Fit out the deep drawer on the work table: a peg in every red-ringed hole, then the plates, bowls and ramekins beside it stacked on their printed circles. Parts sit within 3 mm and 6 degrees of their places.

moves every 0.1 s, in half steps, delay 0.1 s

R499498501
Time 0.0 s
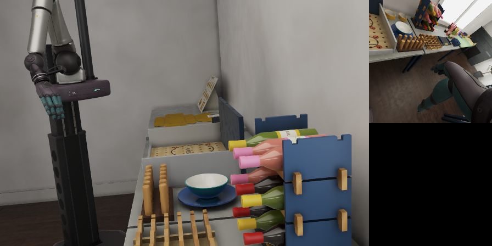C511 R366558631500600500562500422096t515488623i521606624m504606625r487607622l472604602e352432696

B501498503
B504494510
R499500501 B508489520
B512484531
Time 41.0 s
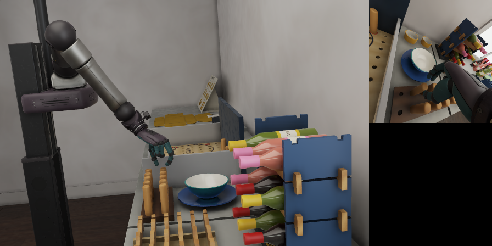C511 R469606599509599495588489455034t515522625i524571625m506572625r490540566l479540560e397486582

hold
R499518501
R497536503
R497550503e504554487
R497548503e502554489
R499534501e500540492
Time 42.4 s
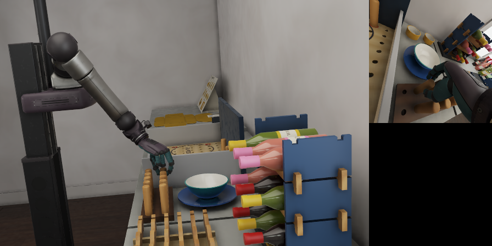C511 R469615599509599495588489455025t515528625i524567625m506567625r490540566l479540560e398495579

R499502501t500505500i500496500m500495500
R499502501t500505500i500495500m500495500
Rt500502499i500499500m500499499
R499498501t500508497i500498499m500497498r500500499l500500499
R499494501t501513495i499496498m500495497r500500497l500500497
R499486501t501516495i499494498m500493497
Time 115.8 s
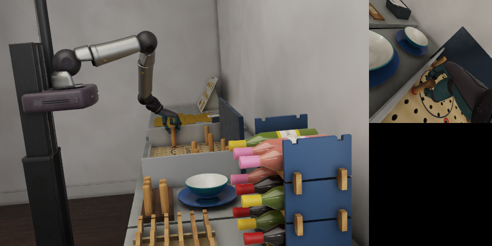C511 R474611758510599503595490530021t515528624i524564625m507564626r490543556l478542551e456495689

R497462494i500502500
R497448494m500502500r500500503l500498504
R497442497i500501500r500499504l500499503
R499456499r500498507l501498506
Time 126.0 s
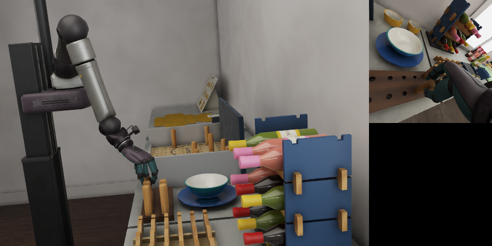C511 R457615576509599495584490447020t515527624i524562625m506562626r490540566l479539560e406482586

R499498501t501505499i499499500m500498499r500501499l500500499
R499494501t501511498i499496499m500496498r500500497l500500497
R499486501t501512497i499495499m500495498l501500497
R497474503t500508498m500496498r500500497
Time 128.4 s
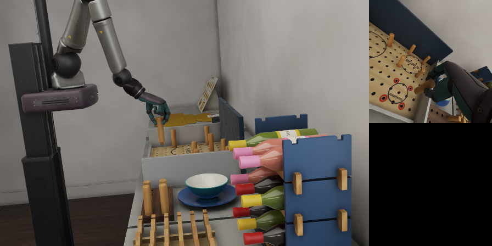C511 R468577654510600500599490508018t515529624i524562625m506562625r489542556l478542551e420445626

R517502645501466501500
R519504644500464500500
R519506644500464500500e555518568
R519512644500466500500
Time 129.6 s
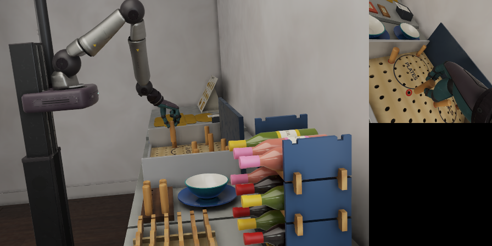C511 R476598713508600504584491554018t514529624i524562625m506562625r490543556l478542551e451469657

R497578500
R497548497
R499524499
R499508499
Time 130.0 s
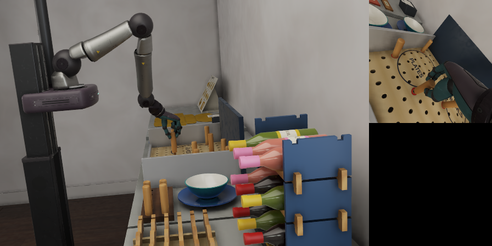C511 R476608714508600505584491554018t514529624i524561625m506562625r490543556l478542551e456479657

hold
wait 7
R498498496
hold
hold
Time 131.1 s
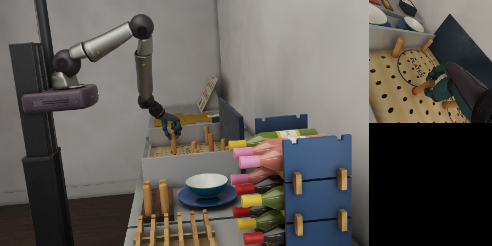C511 R476608714508600505584491554018t514529624i524561625m506562625r490543556l478542551e456480657

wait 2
R499500499
R499502501
R500504503
R499506501
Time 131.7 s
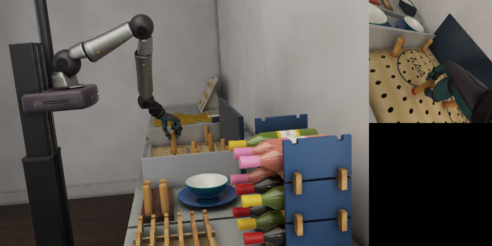C511 R476609714508600505584491554018t514529624i524561625m506562625r490543556l478542551e456480657

R499508499
R499510499
R499508499
hold
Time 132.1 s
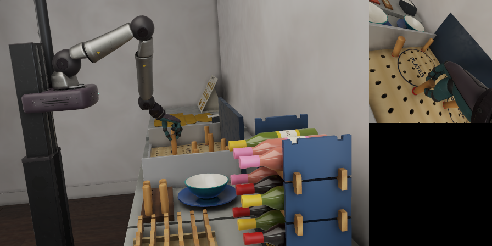C511 R476610714508600505584491554018t514529624i524561625m506562625r490543556l478542551e457482657

hold
R497504497
hold
Rt501514496
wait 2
Rt501507498i500497499m500497499
R496500499t500499500i500499500m500499500
R496498499t500498500i500502500m500502500
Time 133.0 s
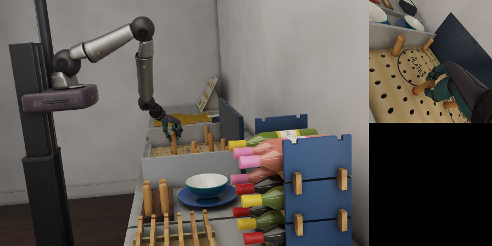C511 R476610714508600505584490554018t514529624i524562625m506562626r490543556l478542551e457482657

R497494497t500496500i500504500m500504500
R497480497i500505500m500504500
R498464496i500504500m500504500
R497450497t501500500r500500503l500499501
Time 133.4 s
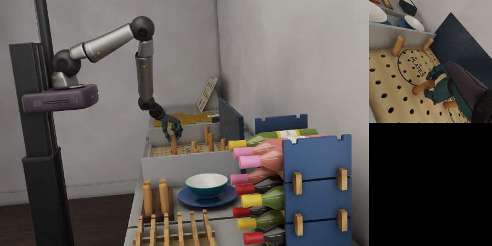C511 R476608714508600505584491554027t514525624i524567625m506567626r490543556l478542551e456480657

R499444499r500497506l501498505
R499458499r500499504l501499504
Rr500498506l501499506
R499490499r500499505
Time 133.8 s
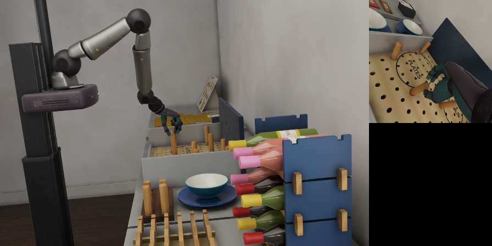C511 R476601714508600505584491554028t515525624i524567625m506568626r490541562l478540556e453473657

Rr500499503l500499504
Rr500500502
hold
Rt500505500i500495500m500494500
R497500497500500503500
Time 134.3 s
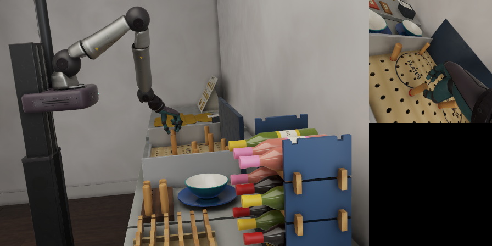C511 R476601714508600505584491554027t515525624i524567625m506568626r490540566l478539560e453472657

R497500497499500504500i500495500m500494500
R497500497497500506500t500504500i500494500m500494500
R497502497497500506500t500504500i500495500m500494500
R499502499497500506500t500504500i500494500m500494500
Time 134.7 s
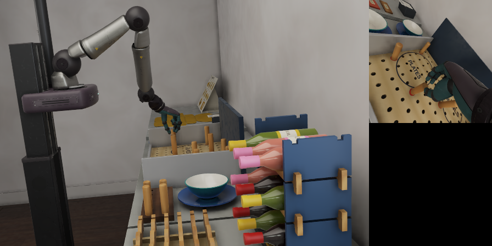C511 R476601713505600504584494554012t515532624i524559626m506558626r490540566l478539560e452471658

R499504499497500506500t500504500i500494500m500494499
Rt500504500i500494500m500494499
R497506497497500503500t500504500i500494500
R497512497t500504500
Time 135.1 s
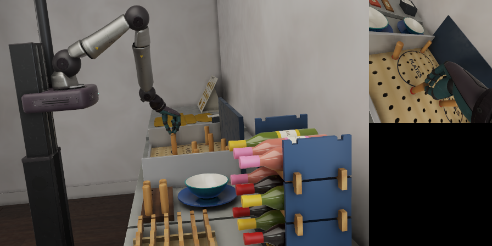C511 R475602713503600502584496554002t515536624i524553626m506552625r490540566l478539560e452471659

R499520499t500504500
R503524500t500505500
R503530497m500501500
R503540497t500505498i499499499m500498499r500500499l501500499
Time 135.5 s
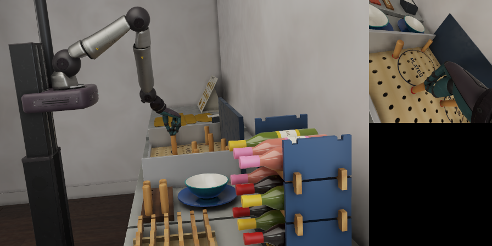C511 R476604714503600502584497554000t515540625i524549625m506551625r490540566l478539560e454473660

R498540496t501510496i499497498m500495498r500500497l501500498
R496534496t501513495i498494497m500493497l501500497
Rt501509497i499495498m500498499r500500497
R496534493i499495499m500499500r500500497l500500497
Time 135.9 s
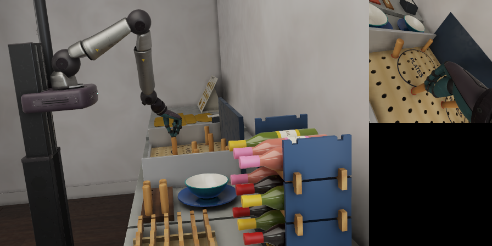C511 R477606714504600503584496554000t514539625i523549625m506548624r490540563l479539557e455475660

Rr500501498l500501498
hold
hold
R494500495t501508498
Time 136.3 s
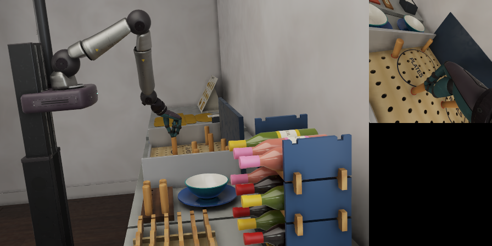C511 R477606714503600502584496554000t515539624i524547625m506548624r490541561l479540555e454475660

R495470490t501503499i500503501m500505501r500500501l500500501
R495460470499506501500t500491500i501513502m501515502r500500502l500499502e479458478
R494456448501510499500t500483500i501520501m501520501r500499505l501498503
R492470415501518499500i501520500m500518500l501499503
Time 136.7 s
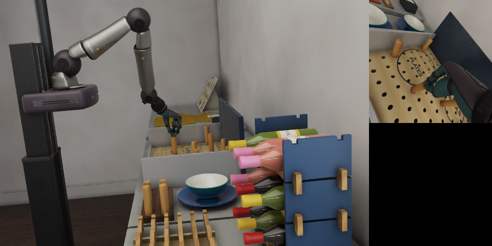C511 R476602710502600502585497552012t515532624i524557628m507561626r490540563l479539557e452470657

R492482391501522499500t500490500i500514498r500500502l500500502
R493490376501524499500r500500501
R491494369500526497500l500500501
R493496364500528497500
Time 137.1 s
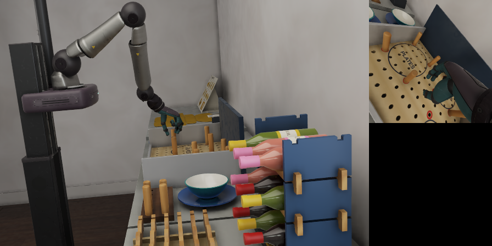C511 R476599695503600502590496543033t515523624i524571626m506571625r490540566l479539559e448468643

R491498363500528497500
R491498360501528499500e456498398
R491498357501528499500e449498400
R490498356501530499500e443498403
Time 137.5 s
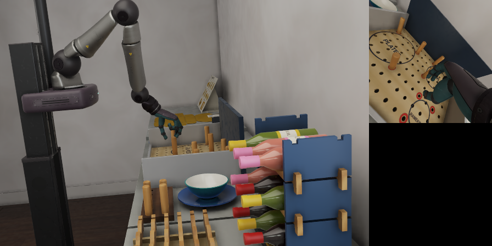C511 R475599670505600502596495526034t515522624i524571626m506572625r490540566l479539560e442467628

R490498356500530497500e441498411
R490500356500530497500e438498417
R492500356499528499500e435498423
R492500356499528499500
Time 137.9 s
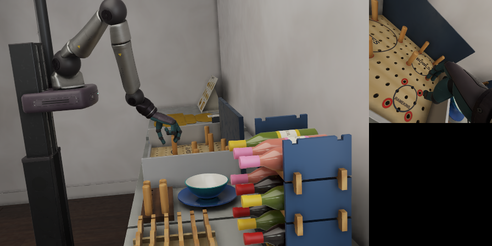C511 R474599649506600501599493512034t515522624i524571626m506572625r490540566l479539560e432466613

R491498355500530497500
R491498355500530497500
R491500355500530497500
R491500355499530499500
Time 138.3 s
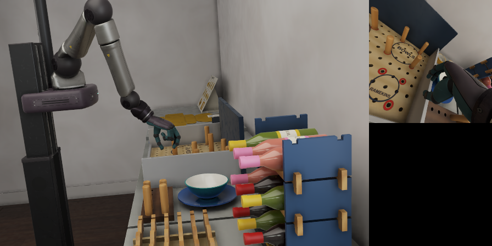C511 R473599623508600500599492493034t515522624i524571626m506572625r490540566l479539560e421466603

R491500357499530499500
R491500357499530499500
R491502357500530497500
R490504356498530496500
